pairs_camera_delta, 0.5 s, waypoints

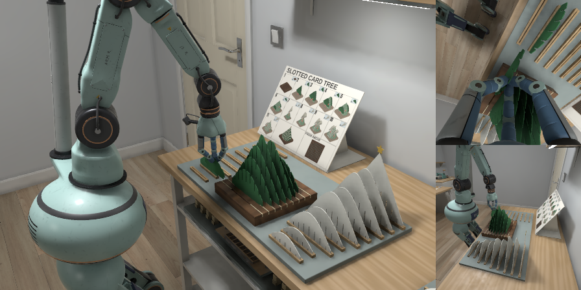R -12 40 1450, 7 89 46, 86 -29 42, 0, tips 0 -9 146, 6 4 146, -6 4 146. Base. Camera 797, -5 -90 -43

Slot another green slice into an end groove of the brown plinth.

position x=+61 y=+41 z=-76 rotation rx=+0.3 ry=+1.1 rz=-2.3 grip=-1 thumb thumb_x=+0 thumb_y=+9 thumb_z=-4 index index_x=-8 index_y=-6 index_z=-6 middle middle_x=+9 middle_y=-7 middle_z=-6 | base forward=+0 left=+0 turn_left=+0.0
